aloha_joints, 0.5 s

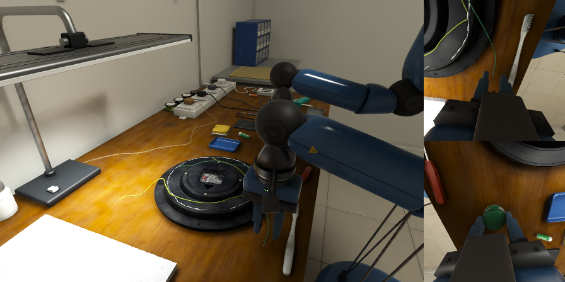R joints -12 3 102 0 -105 -83, 440 -139 32, 0 0 -100, 100 7 0, 48. L joints -1 -8 115 0 -107 -90, 381 213 40, 0 0 -100, -100 2 0, 26. Torso joints 656. Camera 319 601 428, 37 -81 -46, -91 -41 -2
[-0.010, -0.135, 2.000, 0.001, -1.867, -1.578, 0.28, -0.204, 0.044, 1.784, 0.005, -1.829, -1.440, 0.52, 0.656]

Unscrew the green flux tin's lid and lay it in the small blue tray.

[-0.012, -0.130, 1.998, 0.001, -1.870, -1.576, 0.28, -0.203, 0.040, 1.767, 0.003, -1.811, -2.525, 0.41, 0.655]
